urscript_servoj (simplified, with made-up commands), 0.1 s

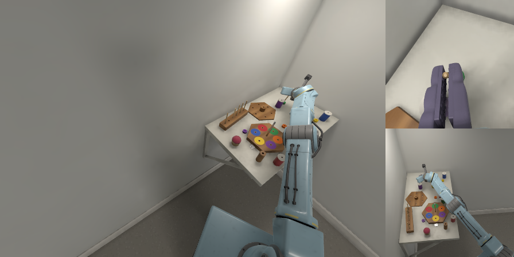R joints -4 80 -33 23 58 29 135, 957 -3 112, 87 10 -49, 11 -99 -1, 4. Torso joints 521. Base. Camera 10 218 655, 59 28 -76, 43 -90 0
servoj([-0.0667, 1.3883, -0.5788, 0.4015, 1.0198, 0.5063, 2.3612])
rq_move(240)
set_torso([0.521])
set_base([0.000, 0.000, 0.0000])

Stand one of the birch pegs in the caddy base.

servoj([-0.0690, 1.3800, -0.5568, 0.4283, 1.0334, 0.4907, 2.3303])
rq_move(255)
set_base([0.000, 0.000, 0.0002])
